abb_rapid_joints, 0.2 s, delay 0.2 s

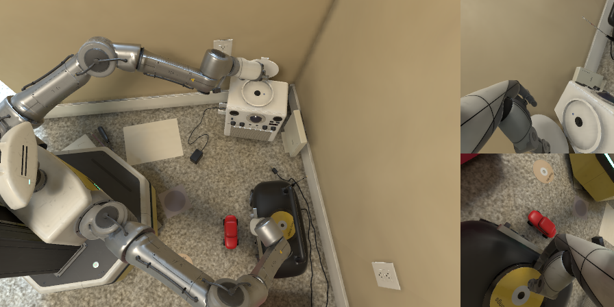R joints 84 107 -129 96 -60 34 35, 426 -630 175, 53 -41 -74, -36 68 -64, 11, tips 15 30 134, 17 67 133, 7 48 80, -11 43 71. L joints 118 9 -114 60 80 -24 28, 805 -233 459, 57 11 -82, -42 89 -17, 51, tips 11 -5 134, 16 -97 136, 7 -47 80, -11 -44 72. Torso joints 17. Camera 186 -508 1394, 31 16 -94, 60 -80 6
T_ROB_R: MoveAbsJ [84.1,106.6,-129.3,95.7,-60.3,34.5,35.1], vmax, fine, tool0;
T_ROB_R: g_MoveTo 11.1;
T_ROB_R: Set_thumb [15.2,30.0,134.3];
T_ROB_R: Set_index [16.9,67.1,132.8];
T_ROB_R: Set_middle [7.2,47.5,80.0];
T_ROB_R: Set_ring [-10.6,43.3,71.2];
T_ROB_L: MoveAbsJ [118.2,8.6,-114.4,59.8,80.4,-23.8,27.9], vmax, fine, tool0;
T_ROB_L: g_MoveTo 50.7;
T_ROB_L: Set_thumb [11.1,-5.1,134.1];
T_ROB_L: Set_index [15.8,-96.7,135.9];
T_ROB_L: Set_middle [6.8,-47.4,80.0];
T_ROB_L: Set_ring [-10.8,-43.7,71.6];
Set_torso [16.7];

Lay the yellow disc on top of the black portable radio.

T_ROB_R: MoveAbsJ [85.9,112.0,-127.0,101.9,-68.3,38.0,41.6], vmax, fine, tool0;
T_ROB_R: g_MoveTo 18.0;
T_ROB_R: Set_thumb [14.8,29.5,134.0];
T_ROB_R: Set_index [15.2,79.1,136.1];
T_ROB_R: Set_middle [7.1,47.4,79.9];
T_ROB_R: Set_ring [-10.6,43.3,71.3];
T_ROB_L: g_MoveTo 50.9;
T_ROB_L: Set_thumb [11.4,-5.2,134.3];
T_ROB_L: Set_index [15.8,-96.9,135.8];
T_ROB_L: Set_middle [7.2,-47.3,80.2];
T_ROB_L: Set_ring [-10.8,-43.2,71.3];
